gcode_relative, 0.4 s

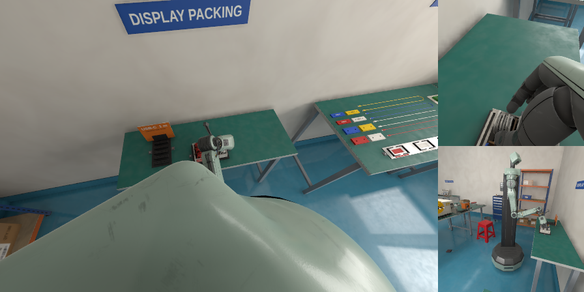R 355 449 854, 7 51 -86, 92 -38 -14, 19, tips 19 30 149, 20 82 150, 8 54 76, -13 50 68. Base. Head 56 59. Camera 68 56 1597, 29 43 -85, 83 -56 0

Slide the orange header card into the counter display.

G91 G1 X-3.0 Y0.3 Z19.3 A-0.1 B-0.2 C1.0 S20.1
M100 (index) -0.5 1.3 0.0
M100 (middle) 0.0 0.4 6.0
M100 (ring) 0.1 -1.7 9.1
